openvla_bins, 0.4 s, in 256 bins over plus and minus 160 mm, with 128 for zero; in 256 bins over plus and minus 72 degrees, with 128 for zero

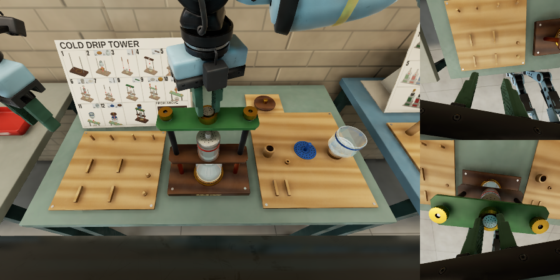R -5 -64 372, 0 57 82, 94 -28 20, 23. L -322 -37 363, 0 57 82, 94 27 -19, 39. Base. Head 0 55. Camera 571, 0 -57 -82

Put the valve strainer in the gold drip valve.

128 128 128 128 128 128 146 128 128 128 128 128 128 92 128 128 128 128 128
